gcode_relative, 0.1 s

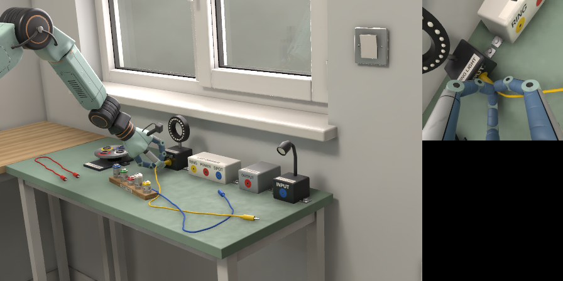R 665 105 25, 64 -10 -76, -76 -21 -61, 0, tips 0 -5 130, 9 5 134, -8 5 133. Base. Camera -295 -1435 601, 58 77 -27, 79 -61 -6

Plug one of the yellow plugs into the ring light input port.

G91 G1 X-2.3 Y0.2 Z0.0 A0.0 B0.0 C0.0 S0.0
